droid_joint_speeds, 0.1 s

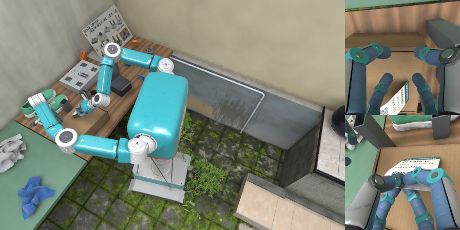R joints 104 24 -94 106 43 -77 -88, 510 32 190, 79 12 -60, -53 -38 -76, 0, tips 0 -5 123, 10 0 117, 0 6 122, -11 0 121. L joints 93 31 -73 52 -87 92 65, 605 149 193, 3 -1 -100, 90 43 2, 44, tips 0 29 123, 28 0 123, 0 -28 123, -28 0 123. Torso joints 408. Base. Camera -160 667 1314, 8 -55 -83, -98 -21 5

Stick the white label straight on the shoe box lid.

[-0.15, -0.18, -0.16, 0.07, -0.36, -0.20, 0.35, 1.00, 0.000, 0.000, 0.000, 0.000, 0.000, 0.000, 0.000, 0.000, 0.000, 0.000, 0.000, 0.000, -0.01, -0.06, -0.01, 0.04, -0.01, -0.03, 0.10, 0.65, 0.000, 0.000, 0.000, 0.000, 0.000, 0.000, 0.000, 0.000, 0.000, 0.000, 0.000, 0.000, 0.000, 0.000, 0.000, 0.00]
